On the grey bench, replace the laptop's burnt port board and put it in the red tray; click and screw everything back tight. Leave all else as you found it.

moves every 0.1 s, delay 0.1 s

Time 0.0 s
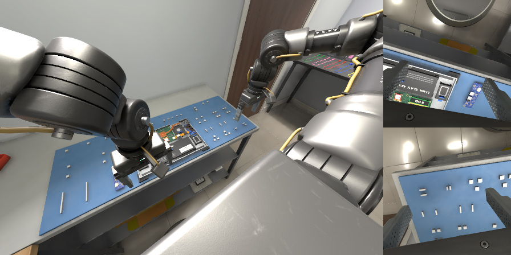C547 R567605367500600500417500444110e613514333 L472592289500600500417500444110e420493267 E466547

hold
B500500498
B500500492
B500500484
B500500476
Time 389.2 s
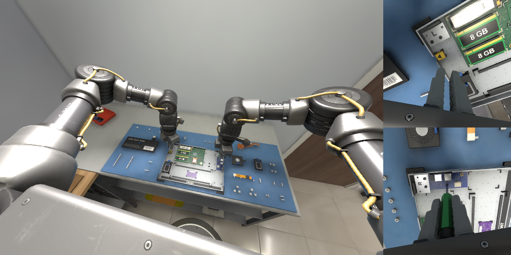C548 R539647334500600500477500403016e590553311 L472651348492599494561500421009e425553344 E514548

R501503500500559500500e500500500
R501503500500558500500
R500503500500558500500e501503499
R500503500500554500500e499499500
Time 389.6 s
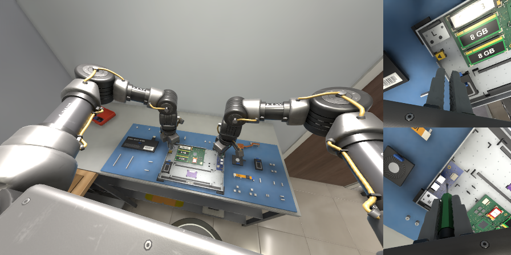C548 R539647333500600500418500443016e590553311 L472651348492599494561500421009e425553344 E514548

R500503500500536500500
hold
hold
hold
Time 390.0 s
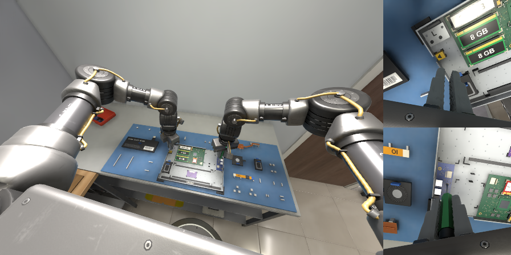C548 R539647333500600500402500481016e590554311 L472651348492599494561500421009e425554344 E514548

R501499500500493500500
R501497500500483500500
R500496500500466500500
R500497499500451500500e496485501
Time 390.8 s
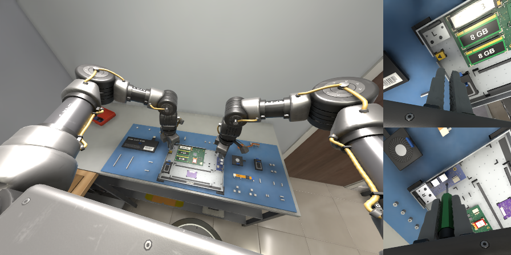C548 R539646333500600500459500409016e589548311 L472651348492599494561500421009e425554344 E514548

R500500500500442500500
R500499500500443500500
R500499499500442500500
R500500500501443500500e490486500
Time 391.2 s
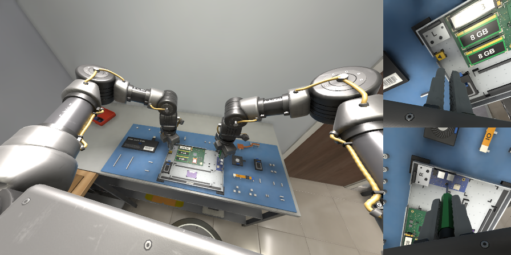C548 R539646333500600500550500413016e585541312 L472652348492599494561500421009e426554344 E514548

R500500500500442500500
R500499500500443500500e495490499
R500499500500443500500
R500500500500443500500e499499500
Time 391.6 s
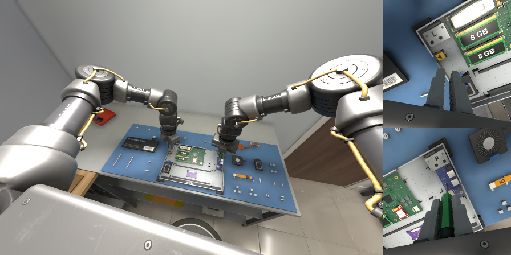C548 R539646333500600500595500468016e582536311 L472651348492599494561500421009e425553344 E514548

R500500500500442500500e501501500
R500500500500443501500e502502500
R500500500500442500500e500499500
R500500500500442500500e502501500
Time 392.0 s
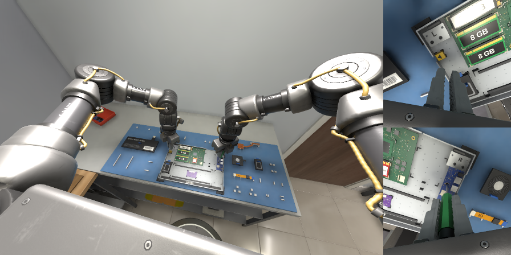C548 R539646333500600500582500558016e581536311 L472651348492599494561500421009e425553344 E514548

R500500499500443500500
R500500499500442500500e501501500
R500500500500443500500
R500500500500446500500e502502500
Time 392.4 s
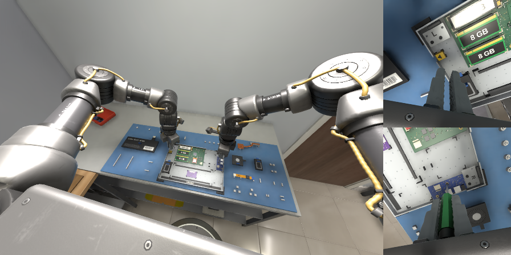C548 R539646333500600500523500597016e581536311 L472651348492599494561500421009e425553344 E514548

R500500500500466500500
R500502499500486500500
R500503500
R500503500
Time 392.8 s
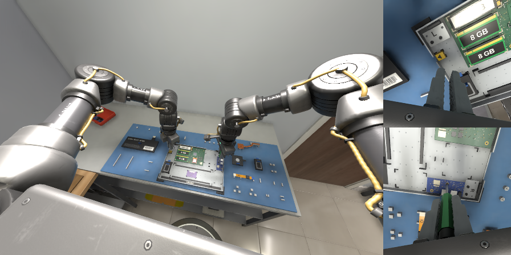C548 R539646333500600500482500598016e581536311 L472651348492599494561500421009e425553344 E514548

R500502500
hold
hold
R500502500500508500500
R500502500500518500500
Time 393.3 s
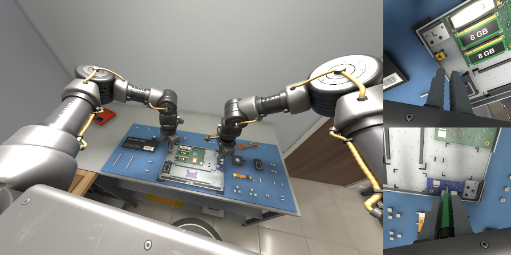C548 R539647333500600500483500598016e581537312 L472651348492599494561500421009e425553344 E514548

R500503500500534500500
R500503500500549500500
R500503500500556500500
R501503500500558501500
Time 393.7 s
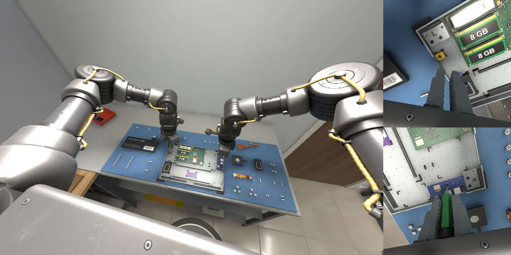C548 R539647333501600500545500589016e584542312 L472651348492599494561500421009e425553344 E514548

R501503500500558501500
R501503500500558500500
R500503500500559500500
R500503500500559500500
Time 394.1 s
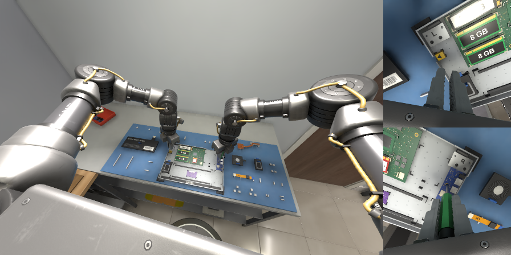C548 R539647334500600500593500537016e587546312 L472651348492599494561500421009e425553344 E514548

R500503500500558500500
R501503500500559500500e505514499
R501503500500559500500
R501503500500558500500e502504499
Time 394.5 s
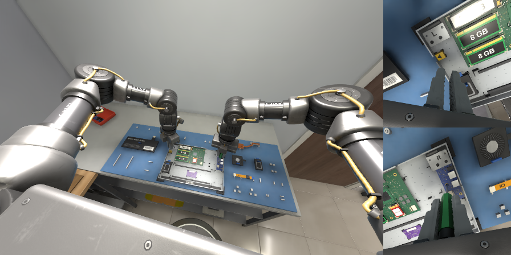C548 R539646334500600500590500456016e589552311 L472650348492599494561500421009e425553344 E514548

R501503500500558500500e500502501
R501503500500558500500e500499500
R500503500500559500500e500501500
R500503500500559500500e499500501
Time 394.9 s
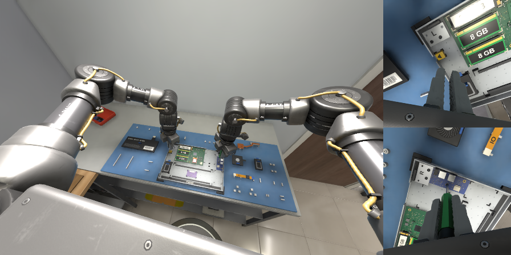C548 R539647334500600500528500404016e590553311 L472651348492599494561500421009e425553344 E514548

R500503500500559500500e499501501
R500503500500558500500
R500503500500559500500e499502501
R500503500500559500500
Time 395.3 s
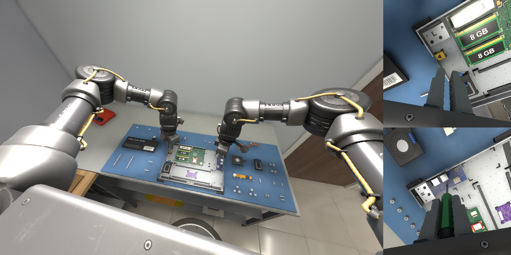C548 R539647333500600500439500421016e590554311 L472652348492599494561500421009e425554344 E514548

R500503500500559500500e499500501
R500503500500554500500
R500503500500535500500e500503500
R501503500500514500500
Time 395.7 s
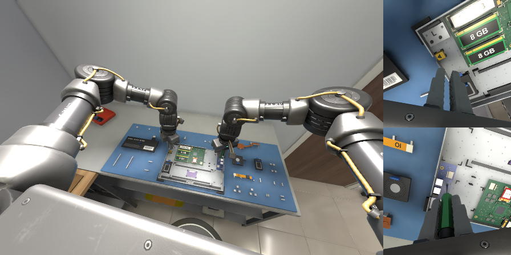C548 R539646333500600500403500476016e590553311 L472651348492599494561500421009e425553344 E514548

hold
hold
hold
R500499500500493500500
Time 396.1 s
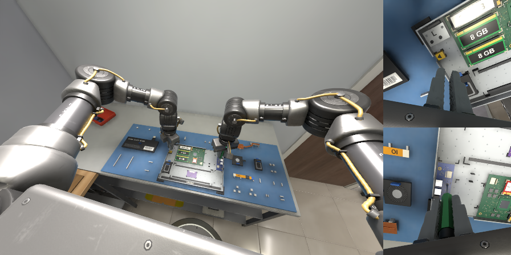C548 R539647333500600500402500481016e590554311 L472651348492599494561500421009e425554344 E514548

R500496499500483500500
R500496499500466500500
R500498500500451500500e496487501
R500499500500444500500
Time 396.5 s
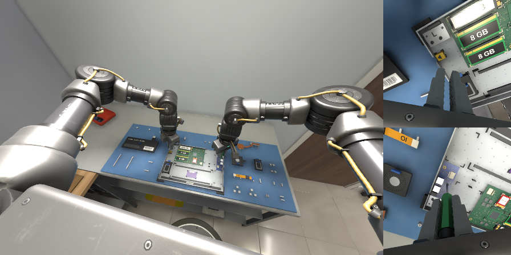C548 R539646333500600500420500440016e589551311 L472651348492599494561500421009e425553344 E514548

R500499500500443500500e493483501
R500499500500443500500
R501500500500442500500
R500500500500443500500
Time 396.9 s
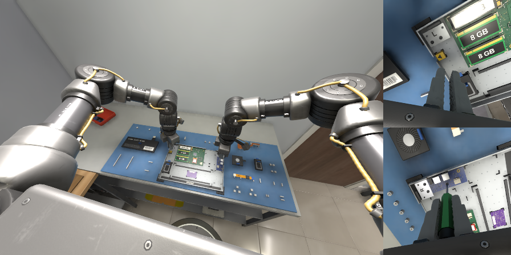C548 R539646333500600500479500402016e587546311 L472651348492599494561500421009e425553344 E514548

R500499501500443500500e494486500
R500500500500442500500
R500500500500442500500
R500500499500443500500e489486500
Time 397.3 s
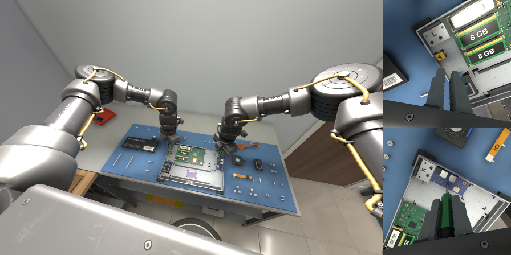C548 R539646333500600500559500419016e585541312 L472651348492599494561500421009e425553344 E514548

R500499500500442501500
R499499500500442501500e496495500
R500500500500442500500
R500500500500443500500e500501500
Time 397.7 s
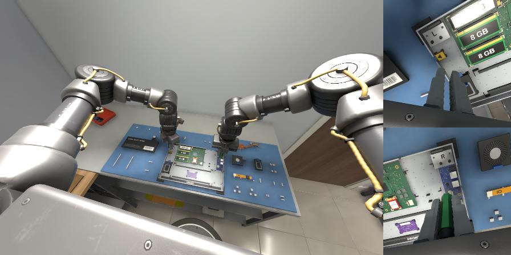C548 R539646333500600500599500489016e582536312 L472651348492599494561500421009e425553344 E514548

R500500500500443500500
R500500499500443500500e502501500
R500499500500442500500e504502500
R500500500500442501500
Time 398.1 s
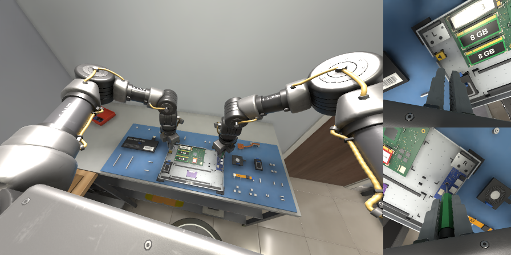C548 R539646333500600500575500566016e581536311 L472651348492599494561500421009e425553344 E514548

R500500500500443500500e500500500
R500500499500443500500
R500500499500446500500e500500500
R500501500500465500500e503504500
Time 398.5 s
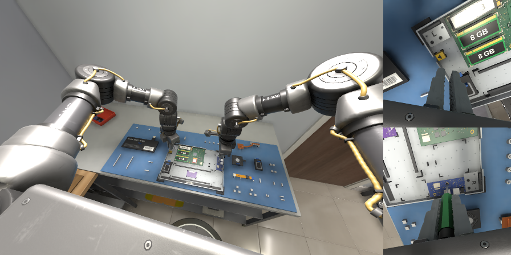C548 R539646333500600500503500600016e581536311 L472651348492599494561500421009e425553344 E514548

R500502500500487500500
R500503500
R500503500
R500502500500500500500
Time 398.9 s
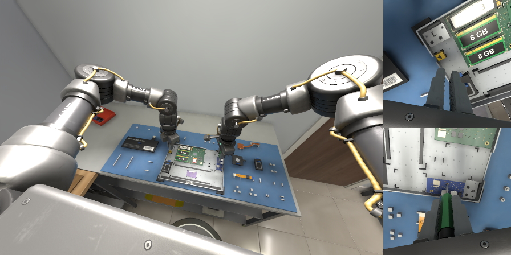C548 R539647333500600500482500598016e581537311 L472651348492599494561500421009e425553344 E514548

hold
hold
R500502500500508500500
R500502500500518500500
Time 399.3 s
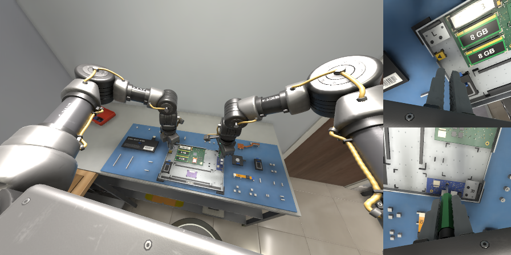C548 R539647333500600500483500599016e581537312 L472651348492599494561500421009e425553344 E514548

R500503500500534500500
R500503500500549500500
R500503500500556500500
R501503500500558501500
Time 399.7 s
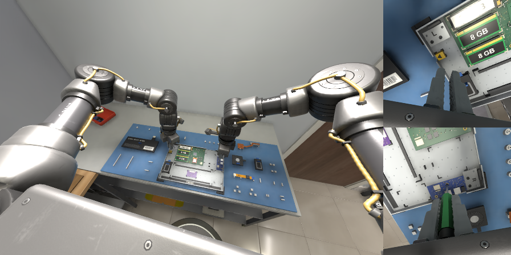C548 R539647333501600500536500593016e583541312 L472651348492599494561500421009e425553344 E514548

R501503500500559501500
R500503500500558500500
R500503500500558500500
R500503500500559500500
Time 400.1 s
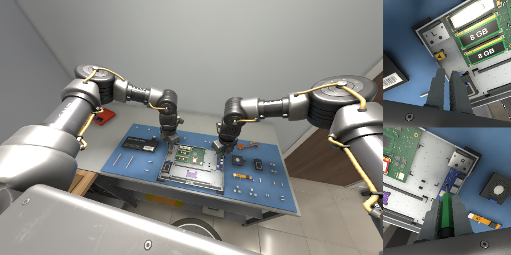C548 R539647334500600500593500537016e587547312 L472651348492599494561500421009e425553344 E514548

R500503500500559500500
R501503500500558500500e504512499 Le500499500
R501503500500558500500
R501503500500558500500e501503500
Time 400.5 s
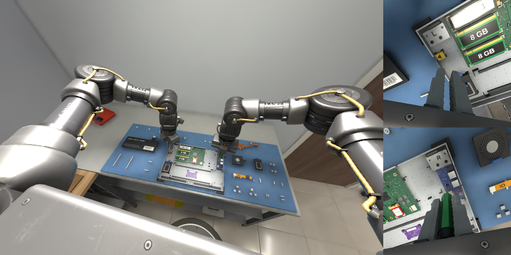C548 R539647334500600500590500456016e590552311 L472651348492599494561500421009e425553344 E514548

R500503500500558500500
R500503500500559500500e499499501
R500503500500558500500
R500503500500559500500e499499501
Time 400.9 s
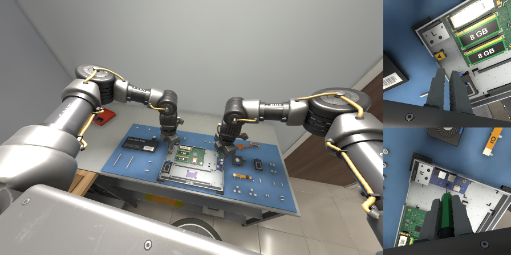C548 R539647334500600500528500404016e590554311 L472651348492599494561500421009e425553344 E514548

R500503500500558500500e499501501
R500503500500558500500e499500501
R500503500500558500500e499501501
R500503500500558500500e500503500
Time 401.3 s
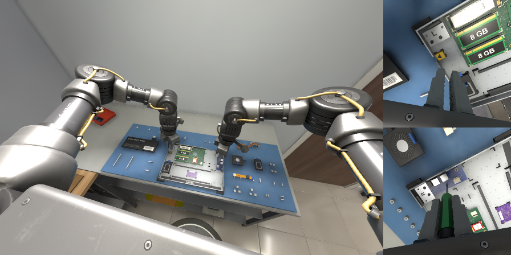C548 R539647334500600500448500415016e590553311 L472651348492599494561500421009e425553344 E514548

R500503500500559500500e500502500
R500503500500555500500
R500503500500536500500
hold
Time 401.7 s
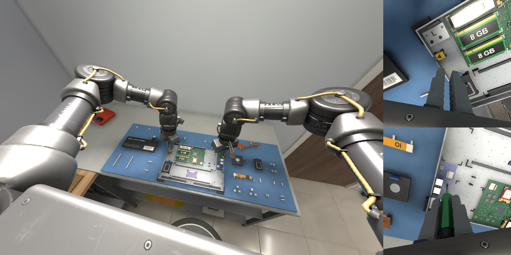C548 R539647333500600500403500476016e590553311 L472651348492599494561500421009e425553344 E514548

hold
hold
R500499499500493500500e499495501
R500496499500483500500
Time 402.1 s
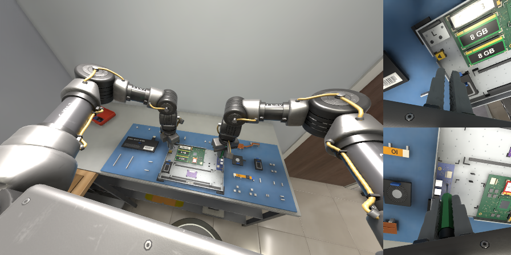C548 R539647333500600500402500480016e590555311 L472651348492599494561500421009e425553344 E514548

R500496500500466500500
R500498500500452500500e496487501
R500499500500444500500
R500499500500442500500
